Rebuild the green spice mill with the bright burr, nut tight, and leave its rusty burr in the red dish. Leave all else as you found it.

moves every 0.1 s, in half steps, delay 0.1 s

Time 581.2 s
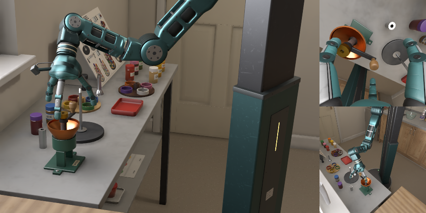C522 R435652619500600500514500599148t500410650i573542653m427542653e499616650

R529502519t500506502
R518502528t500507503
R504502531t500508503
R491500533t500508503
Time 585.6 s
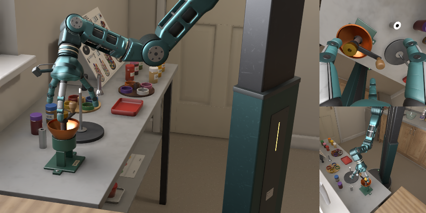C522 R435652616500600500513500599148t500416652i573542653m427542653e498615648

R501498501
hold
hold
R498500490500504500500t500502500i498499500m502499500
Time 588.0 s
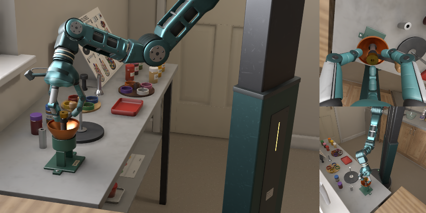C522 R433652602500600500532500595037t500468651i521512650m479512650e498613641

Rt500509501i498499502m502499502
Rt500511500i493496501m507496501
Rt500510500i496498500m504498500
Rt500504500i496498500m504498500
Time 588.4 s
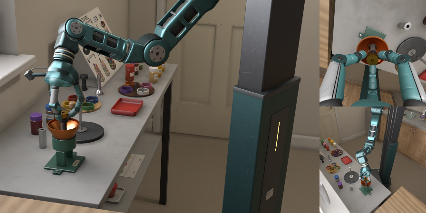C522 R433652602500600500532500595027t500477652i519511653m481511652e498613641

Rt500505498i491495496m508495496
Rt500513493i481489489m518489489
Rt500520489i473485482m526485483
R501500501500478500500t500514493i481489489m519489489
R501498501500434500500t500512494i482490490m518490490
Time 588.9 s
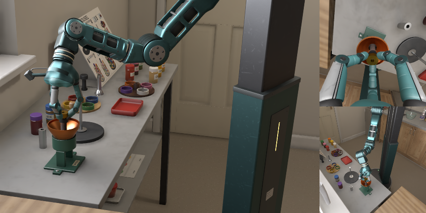C522 R433652602500600500530500595023t500480651i517510652m483510652e497612641

R501496501500420500500t500513494i481489489m519489489
R503496500500438500500t500516492i478488487m522488487
R503488500500460500500t500518491i476486485m524486485
R501478501500470500500t500519490i475486484m525486484
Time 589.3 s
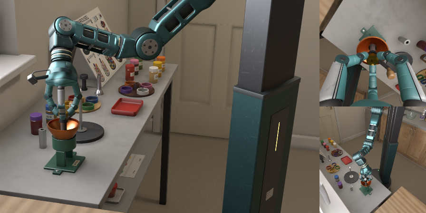C522 R433651602500600500479500598023t500480651i517510652m483510652e491606640

R501472501500478500500t500513494i481490490m519490490
R500474500500488500500t500512494i482490490m518490490
R500478500i483491491
R500486500t500514494i482490490m523487486
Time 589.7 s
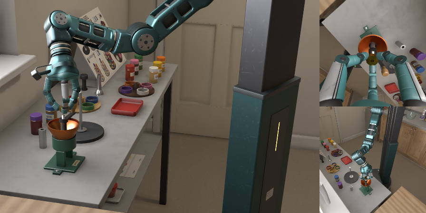C522 R433646602499600500468500595022t500480651i515509651m482511653e488603640

R500494500500500497500t500516492i480489488m526485483
Rt500518491i478488486m529484481
R500500500500500500500i478489486
Rt500517491i478489486m528484482
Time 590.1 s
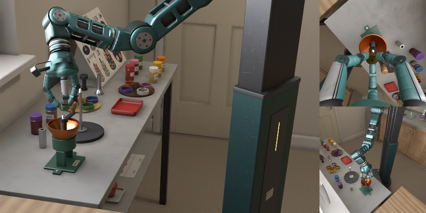C522 R433645602500600500468500595022t500481651i514508651m481511652e488603639

Ri478489486
Ri478489486
R504500501499500501500i478490487
R523498505493498513500i478490487
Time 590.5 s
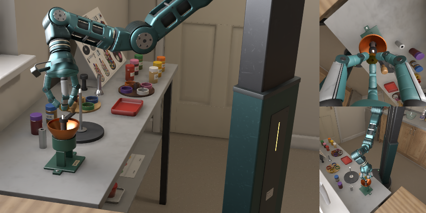C522 R433645602500600500468500595022t500481651i514508651m481511653e488603640

R546498507488498524500i478490487
R563510509485498530500i478490487
R572526510484498529500i478490487
R577542512484498529500t499517492i478491487
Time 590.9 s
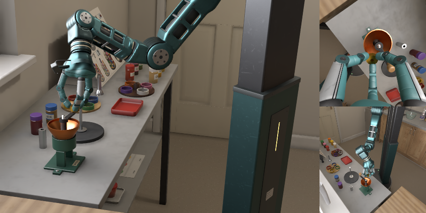C522 R445648603480597489466504594022t500481651i514508651m481511653e507621646

R577554512484496526500t499517492i478491487
R571566509t499517492i478491487m528483481
R561576508499498499500t499517492i478491487m528483481
R545582504507498484500t499517491i478492487m528483481
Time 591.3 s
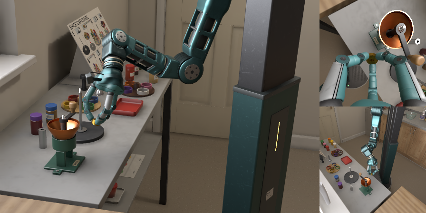C522 R460662606470593482463506593022t500481651i514508651m481511652e530632654

R530586503515498473500t499511495i484496492m521487487
R518584501519500471500t499513494i482495491m523486485
R511576500519500471500t499515492i480494489m527483481
R506566500516500474500t499517491i478492487m530482479
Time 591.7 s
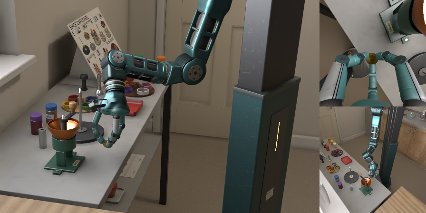C522 R466680606490599494464502593022t500481651i514508651m481511652e526630651

R501556499513500477500t499517491i478492487m529482479
R500542500t499517492i478493488m528483481
R499526501503500497500t499517492i478493488m528483481
R501514501t499514493i481495490m525484483
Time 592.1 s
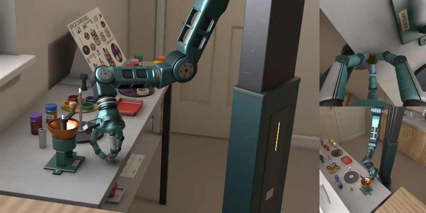C522 R466690606500600501464500593022t500481651i514508651m481511652e521628648

Rt499510495i486498494m521487487
Rt499512494i483496492m523485485
Rt499515493i480495490m527483481
Rt499512495i484495493m523486486
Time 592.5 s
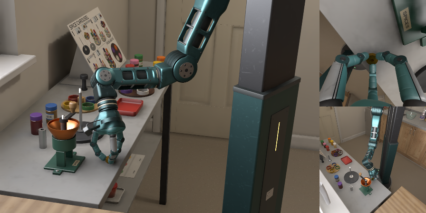C522 R466690606500600501464499593022t500481651i515508651m482511652e521628648

Rt500504499i494498498m508495497
R501506501t500499500i501500500m499500500
Rt500499500i501501500m499501500
R501504501t500498500i502501500m499501500
Rt500498500i502501500m499501500
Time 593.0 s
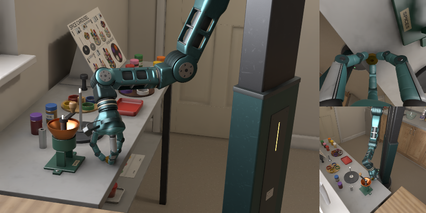C522 R467691606500600501464499593027t500478652i517510651m479512652e521628648

R500496500499502501500t500494500i507504500m496503500
R500470500495506509500t500489501i511506501m492505500
R501444501488510516500t500491501m493504500
R500430503484514520500i506504501
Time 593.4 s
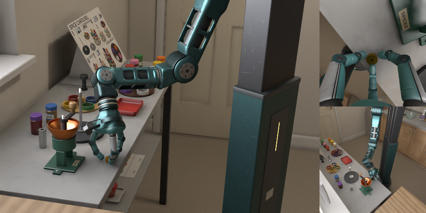C522 R466685606494600496468502595045t500469652i526515652m473516652e525630651

R499426501482516525500
R494424500482516525500t500499500i502501500
R489422500481518523500
R477418498481520520500
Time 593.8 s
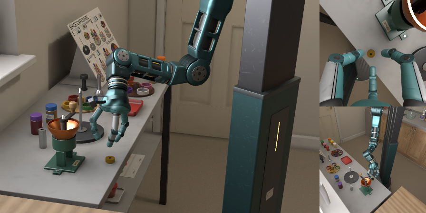C522 R465670606477596486477509597049t500467652i528516653m471517653e535633655

R469418495482522516500
R452426493492524500500
R433436489502524483500
R422458487508522474500
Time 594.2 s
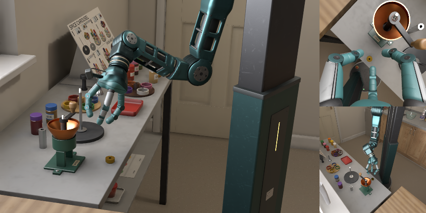C522 R456653605469593482494517598050t500467652i529517652m471517653e525630652

R420480488512522473500
R425492490512520473500
R433498489512518473500
R446514493512516476500
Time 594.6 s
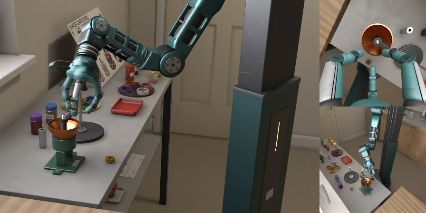C522 R438649602491599495514506599050t500467652i529517652m471517653e503618644

R460530496511512480500
R480538498505508489500
R494534500
R501520501
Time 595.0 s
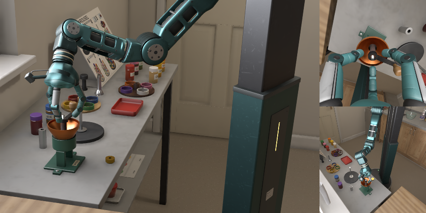C522 R433655602501600500521499598050t500467652i529517652m471517653e497612641

hold
hold
hold
hold
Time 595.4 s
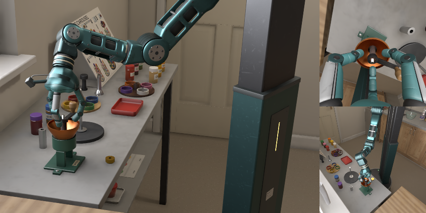C522 R433657602500600500521500598050t500467652i529517652m471517653e497613641

hold
hold
R501500499
hold
hold
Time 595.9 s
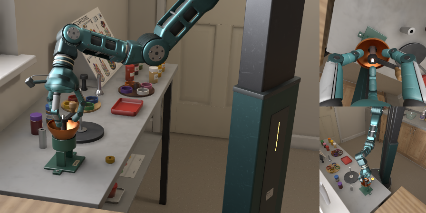C522 R433657602500600500521500598050t500467652i529517652m471517653e497613641

hold
Rt500506500i495497500m505497500
Rt500511500i490494500m510494500
Rt500512500i490494500m510494500
Rt500511500i489494500m510494500
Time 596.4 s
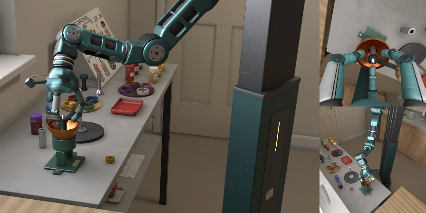C522 R433657602500600500521500598032t500477653i521512653m479512653e497613641

Rt500506498i492495497m508495497
Rt500501500i499499500m502499500
Rt500503499i496498498m503498498
Rt500513495i484491492m515491492
